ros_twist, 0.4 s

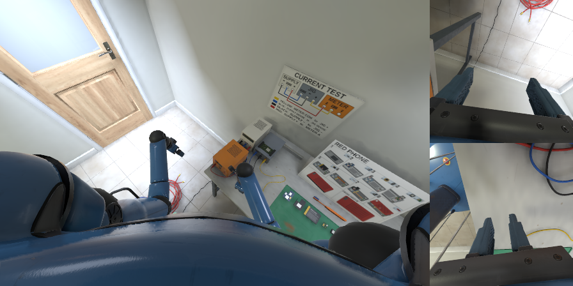R 323 -127 76, -9 -14 -99, 87 -50 -1, 28. L 501 303 113, 23 -12 -97, 46 89 0, 94. Base. Camera 98 8 906, 52 6 -85, 12 -99 0

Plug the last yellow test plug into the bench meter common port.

right_twist: {linear: {x: -0.041, y: -0.212, z: 0.007}, angular: {x: -0.05, y: 0.06, z: -1.66}}
right_gripper: {position: 0.028}
left_twist: {linear: {x: 0.000, y: 0.000, z: 0.000}, angular: {x: 0.00, y: 0.00, z: 0.00}}
left_gripper: {position: 0.094}
cmd_vel: {linear: {x: 0.000, y: 0.000}, angular: {z: 0.000}}
